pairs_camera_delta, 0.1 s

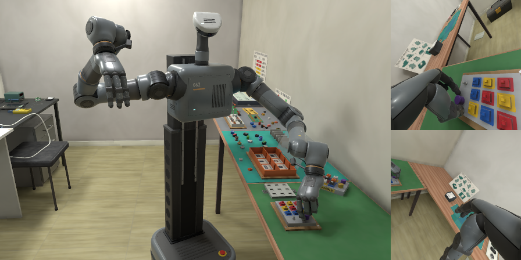R -235 -97 876, -2 94 34, 47 31 -83, 96, tips 17 -13 122, 29 106 123, 6 107 125, -18 107 121. L 387 293 996, 17 97 20, 61 -26 75, 13, tips 16 -25 123, 25 -64 125, 6 -44 68, -13 -41 60. Base. Camera 644, 2 -94 -34

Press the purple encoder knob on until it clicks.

R: position x=+0 y=+0 z=+0 | L: position x=+0 y=-1 z=+0 rotation rx=+0.4 ry=+0.1 rz=-0.3 grip=+1 thumb thumb_x=+1 thumb_y=+0 thumb_z=+0 index index_x=+1 index_y=-3 index_z=+0 middle middle_x=+0 middle_y=+0 middle_z=+5 ring ring_x=+0 ring_y=+1 ring_z=+4 | base forward=+0 left=+0 turn_left=+0.0
